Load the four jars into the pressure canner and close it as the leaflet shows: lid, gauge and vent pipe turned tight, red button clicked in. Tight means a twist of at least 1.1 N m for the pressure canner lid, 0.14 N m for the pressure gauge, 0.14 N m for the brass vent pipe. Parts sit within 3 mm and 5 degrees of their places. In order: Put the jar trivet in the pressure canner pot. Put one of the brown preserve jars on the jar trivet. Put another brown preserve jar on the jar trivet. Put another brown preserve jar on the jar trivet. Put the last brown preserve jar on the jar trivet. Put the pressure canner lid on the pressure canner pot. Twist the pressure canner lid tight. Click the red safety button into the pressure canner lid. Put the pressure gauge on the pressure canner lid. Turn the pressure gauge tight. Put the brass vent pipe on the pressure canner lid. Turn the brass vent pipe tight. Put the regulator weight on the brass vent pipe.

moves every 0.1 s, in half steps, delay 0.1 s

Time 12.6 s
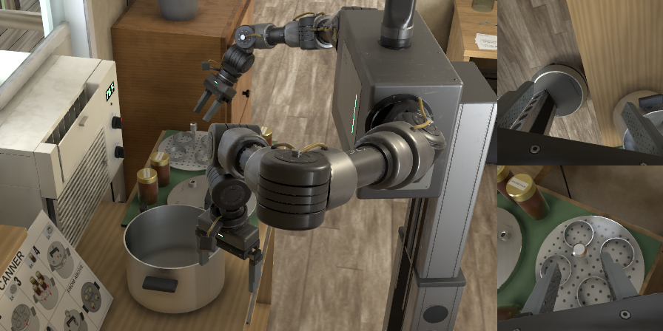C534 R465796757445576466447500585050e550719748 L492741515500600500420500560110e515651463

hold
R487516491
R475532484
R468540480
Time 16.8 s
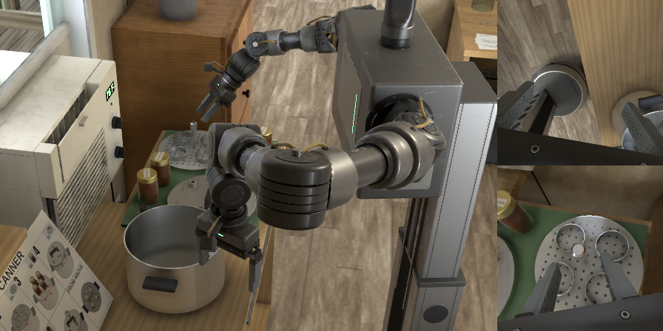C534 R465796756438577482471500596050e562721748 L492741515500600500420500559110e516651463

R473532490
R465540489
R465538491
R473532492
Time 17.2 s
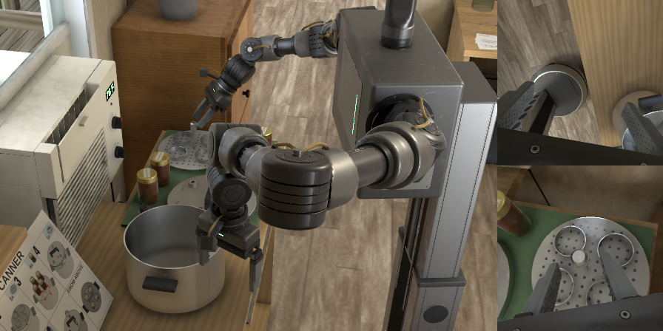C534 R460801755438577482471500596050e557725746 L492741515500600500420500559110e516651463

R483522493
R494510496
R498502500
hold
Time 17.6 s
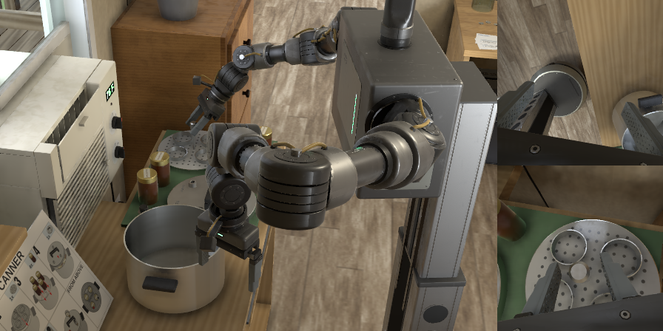C534 R456806754438577482471500596050e551728743 L492741515500600500420500559110e516651463

R500500500500500500460
R500500498500500500460
R500500498500500500460
R500498500500500500461
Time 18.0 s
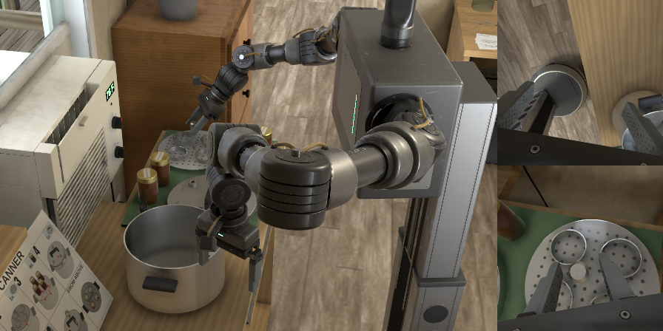C534 R456806753438577482471500596031e551728743 L492741515501600500420500559110e516651463

hold
hold
R500494500
R498474502e508494503
R496448504
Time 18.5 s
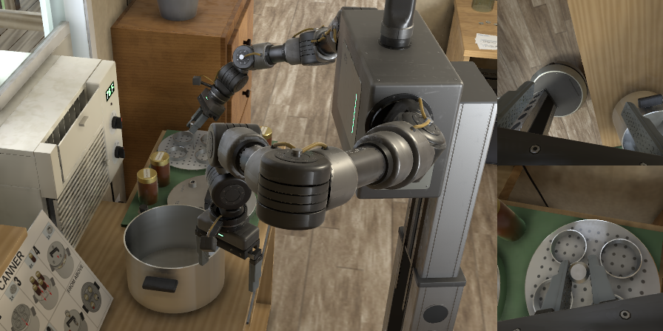C534 R456806753439577482471500596021e551728743 L492741515501600500420500559110e516651463

R487420511
R479398516
R476388506
R479392484e504456522
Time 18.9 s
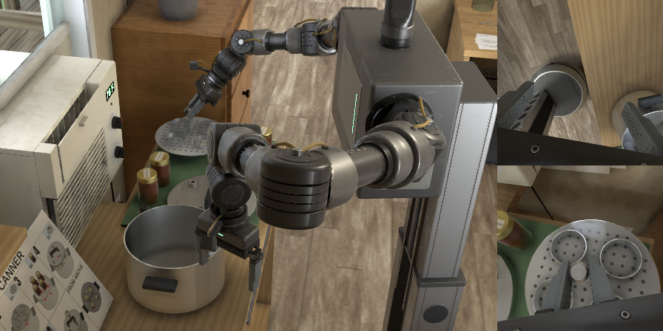C534 R453788756439577482471500596021e552718749 L492741515500600500420500559110e516651463

R484414445500502500500
R485438413
R487466393
R489480385
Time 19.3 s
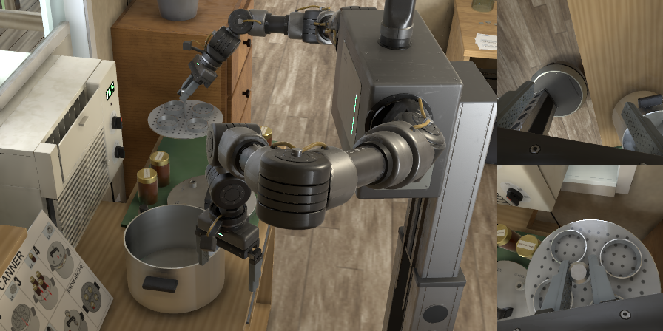C534 R450773746439577483473500596021e553715750 L492741515501600500420500559110e516651463

R490488382e486538479
R490488382
R491488384
R492486382
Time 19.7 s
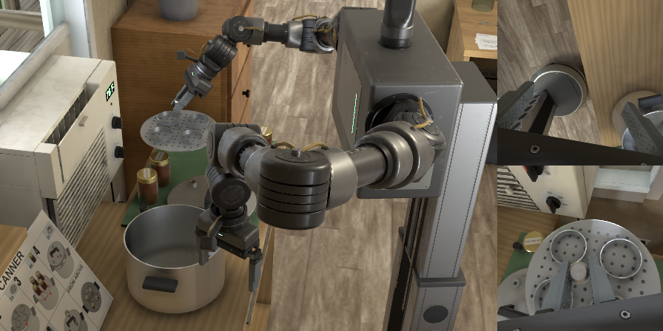C534 R447770722439577483473500596021e550722746 L492741515501600500420500559110e516651463

R494486382
R495488384
R497488384
R497490384
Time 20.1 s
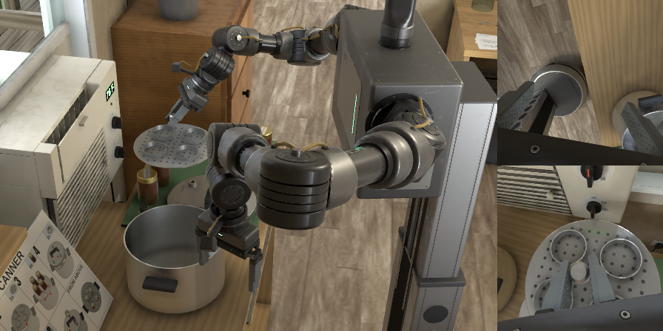C534 R446768697438577483473500596021e540729740 L492741515500600500420500559110e516651463

R499490384e427506462
R498492382498500500500e419486466
R501494384e413478463
R503496383e408476451
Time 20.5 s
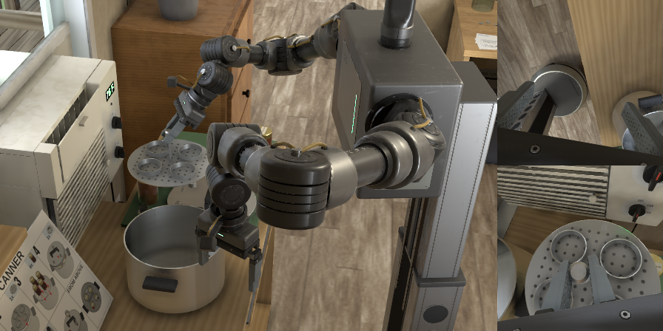C534 R445766673438577483473500596021e525731731 L492741515500600500420500559110e515651463

R507496383e401472440
R507496383500500500500e398466428
R508498381e395458414
R511498383e398450404
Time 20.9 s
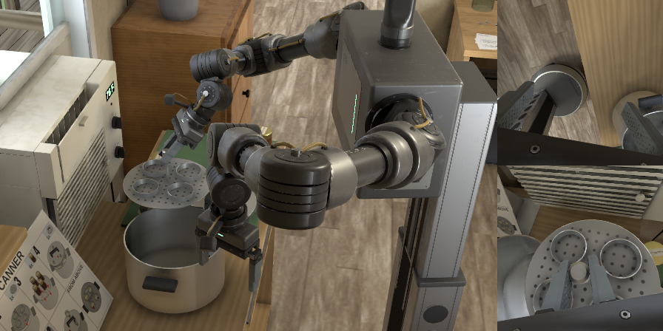C534 R446766648438576483473500596021e504725719 L492741515501600500420500559110e516651463

R515500382e399440392
R517498386e404422381
R523498392e415410370
R526496402e433410369
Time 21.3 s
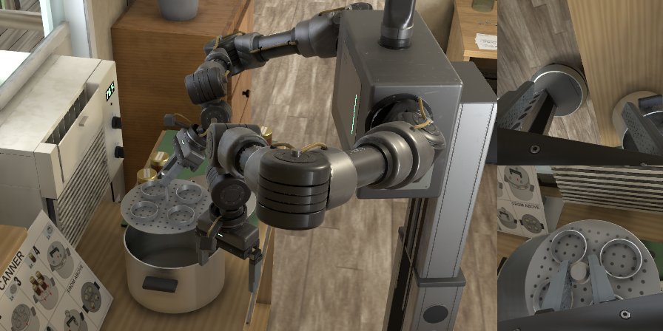C534 R448766624438576482473500596021e484713696 L492741515501600500420500559110e516651463

R526498424e457428389
R522498450e477450420
R514498477e491474459
R506498496e497488486
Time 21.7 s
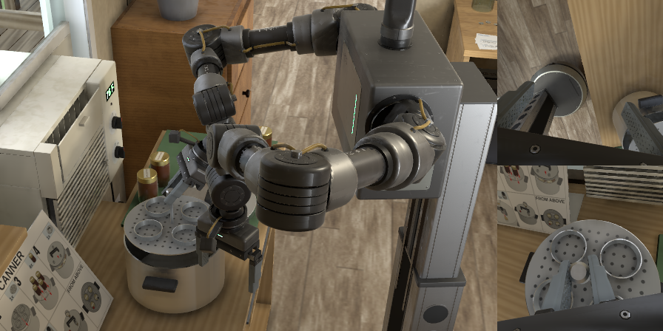C534 R453766606438577483473500596021e473697672 L492741515501600500420500559110e515651463

hold
hold
hold
R502498498
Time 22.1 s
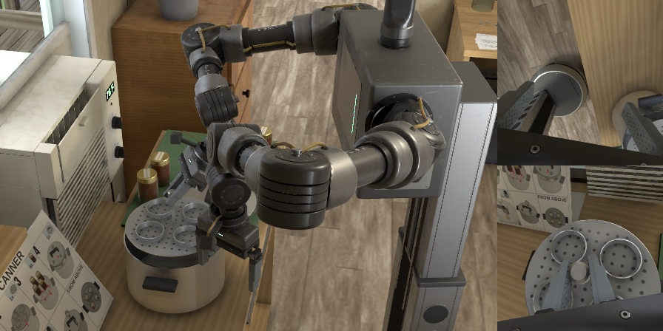C534 R453766607438577483473500596021e473697672 L492741515501600500420500559110e516651463

hold
R504498498
hold
hold
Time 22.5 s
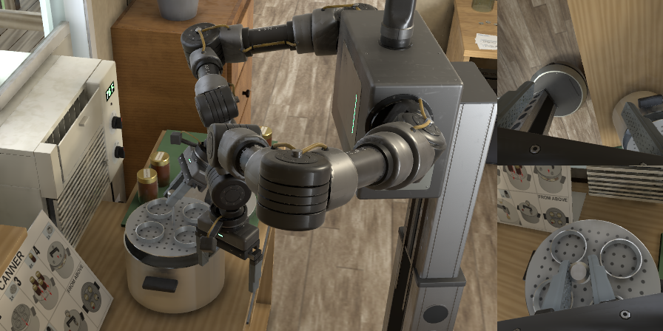C534 R454766606438577483473500596021e473697672 L492741515501600500420500559110e516651463

hold
R500514500e500498500
R498532502e502504504
R498546502e509530511
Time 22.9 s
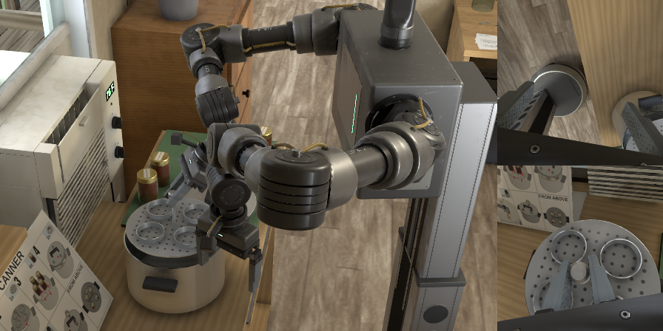C534 R454767606438577483473500596021e473696671 L492741515501600500420500559110e516651463

R500552502
R500562502
R500570502
R502580502e519546516
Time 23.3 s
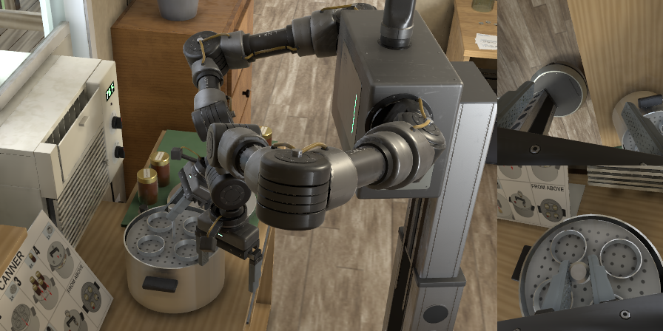C534 R453778606438577483473500596021e475704674 L492741515501600500420500559110e516651463

R502588502e517538509
R502586502e512528499
R502576500
R502558500
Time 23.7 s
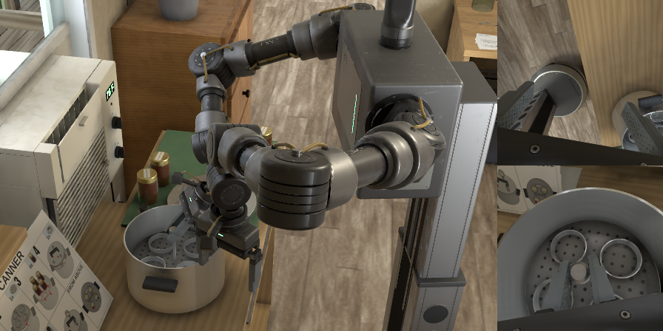C534 R453796606438576483473500596021e478713676 L492741515500600500420500559110e516651463

R502540500500500500500
R502526500
R502520502
R502510502
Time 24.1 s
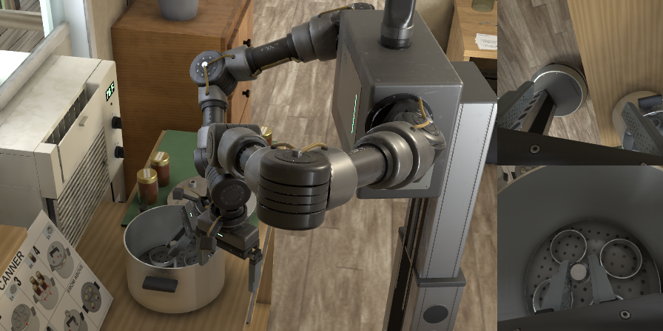C534 R453807606438576483473500596021e479716673 L492741515501600500420500559110e516651463

hold
hold
R500498500
hold
R500500500500500500529
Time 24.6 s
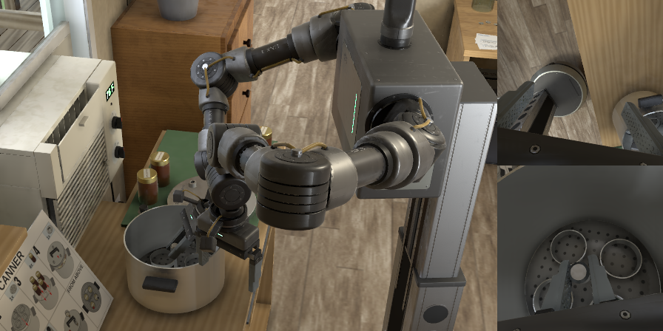C534 R453808606438577483473500596021e479717673 L492741515501600500420500559110e516651463

hold
hold
hold
hold
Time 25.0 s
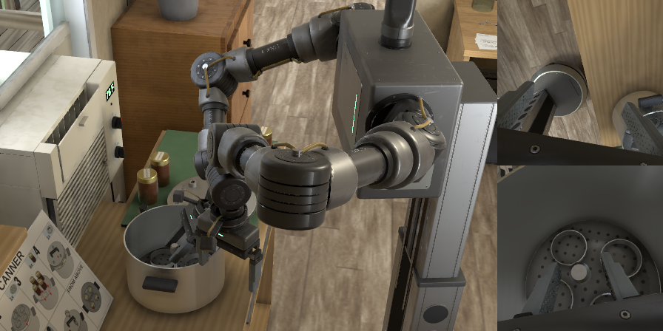C534 R453808606438577483473500596050e479717673 L492741515500600500420500559110e516651463

hold
R504488502
R510468503
R510440503
R506418504e496484522
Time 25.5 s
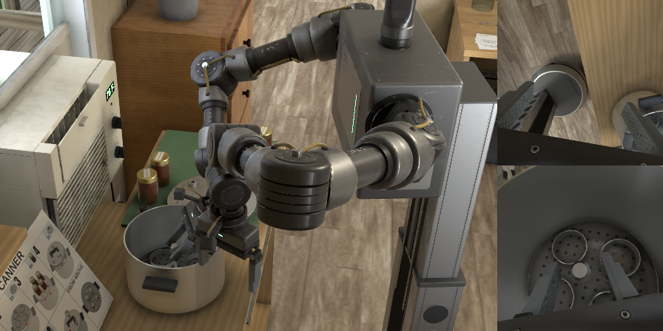C534 R455803607438577483473500596050e479715676 L492741515501600500420500559110e516651463

R500412520e492472531
R488428551
R480456580500500500521
R478486598
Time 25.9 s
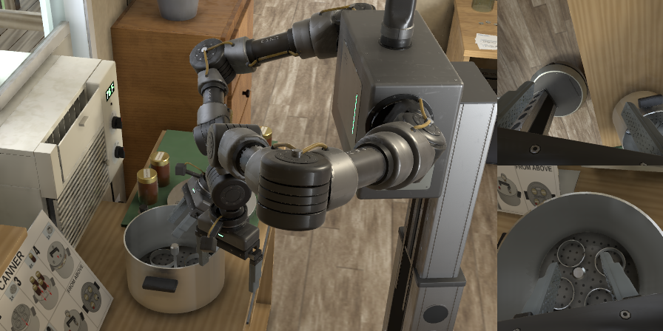C534 R454788611438576483473500596050e478710683 L492741515500600500420500559110e516651463

R479502608
R481506608
R482506606500498500500
R482506604
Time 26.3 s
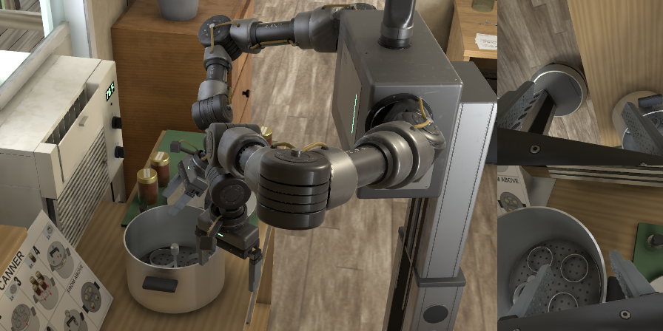C534 R450787633438577483473500596071e484704705 L492741515501600500420500559110e516651463

R482506604e553478588
R481506606e555478580
R481506608e556480572
R483508610500498500500e557482566
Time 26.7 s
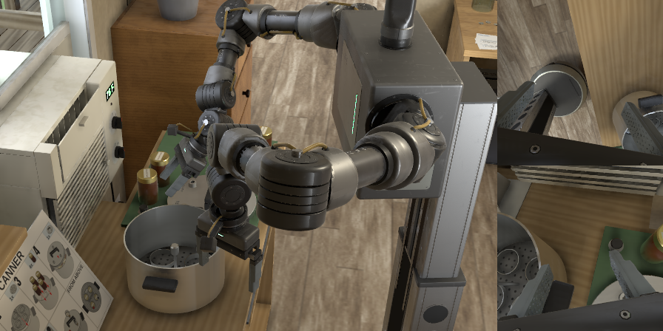C534 R446789655438577482472500596071e495699724 L492741515501600500420500559110e516651463

R484508606e555486556
R484510602e550490546
R478518594e537496531
R468530581e517504513
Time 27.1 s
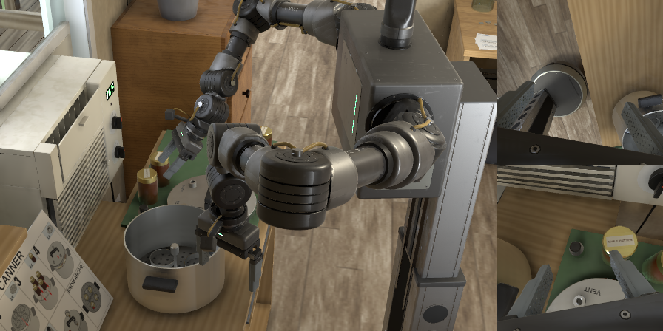C534 R443790677439577482471500596071e507696736 L492741515500600500420500559110e516651463

R464538555
R468536527
R478524506
R492510497
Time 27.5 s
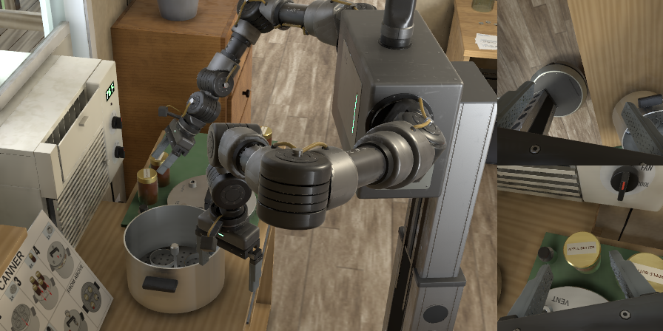C534 R436798689439577481471500596071e508698736 L492741515500600500420500559110e516651463

hold
hold
hold
hold
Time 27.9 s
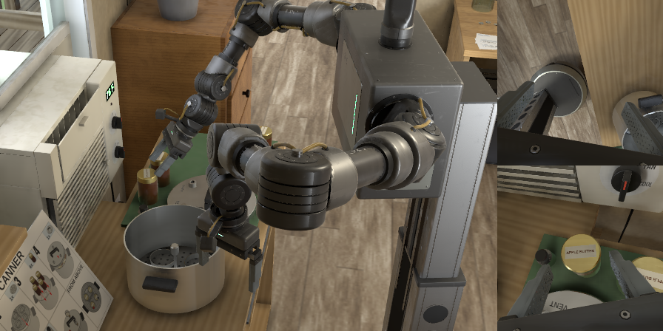C534 R435799689439577482471500596071e507699735 L492741515500600500420500559110e516651463

hold
R498500502
R498500502
hold
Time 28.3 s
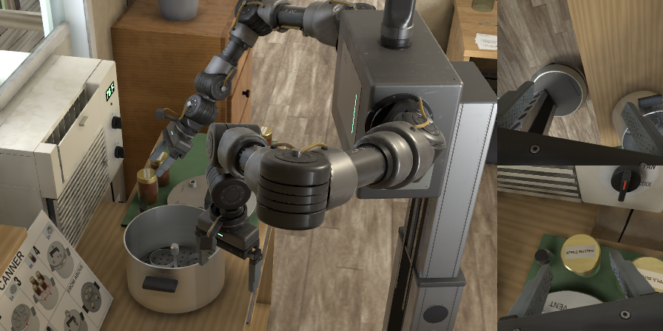C534 R435799689439577482471500596071e507699735 L492741515501600500420500559110e516651463

hold
R490514497
R477528494
R473534490
